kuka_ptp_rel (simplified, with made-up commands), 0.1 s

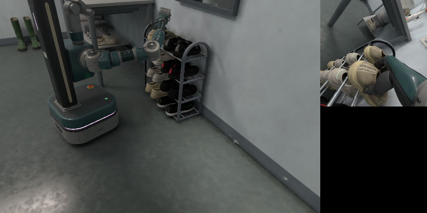R joints 99 34 -66 69 98 -78 -45, 665 -100 573, 34 -4 -94, 24 97 4, 58, tips 20 5 126, 23 80 126, 4 76 127, -13 72 123, -32 86 111. Torso joints 50. Base. Camera -485 -1280 1057, 57 59 -57, 73 -69 2

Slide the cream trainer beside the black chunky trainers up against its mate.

PTP_REL {A1 -0.36, A2 -0.01, A3 -0.04, A4 0.24, A5 -0.19, A6 0.33, A7 0.10}
GRIP(43.3)
